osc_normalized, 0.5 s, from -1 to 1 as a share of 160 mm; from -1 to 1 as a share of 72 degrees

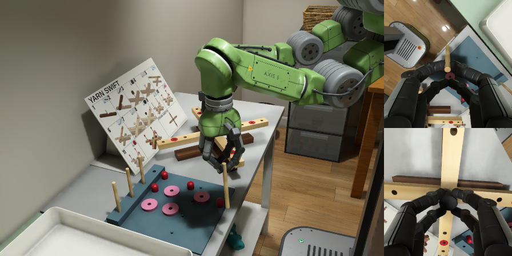R 489 37 107, 0 0 -100, -72 70 0, 10, tips 19 -12 146, 18 14 146, -18 12 146, -18 -11 146. L 348 405 218, -2 1 -100, 77 64 -1, 5, tips 19 9 146, 18 -11 146, -18 -4 146, -18 7 146. Base. Camera 143 1050 703, 34 -80 -49, -93 -36 -5

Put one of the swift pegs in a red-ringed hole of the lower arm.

[0.000, 0.000, 0.000, 0.000, 0.000, 0.000, 0.26, -0.004, -0.158, 0.003, 0.000, 0.174, 0.010, 0.000, 0.180, 0.010, 0.000, -0.187, 0.010, 0.000, 0.000, 0.000, 0.000, 0.000, 0.000, 1.00, 0.000, 0.000, 0.000, 0.000, 0.000, 0.000, 0.000, 0.000, 0.000, 0.000, 0.000, 0.000, 0.000, 0.000, 0.000]
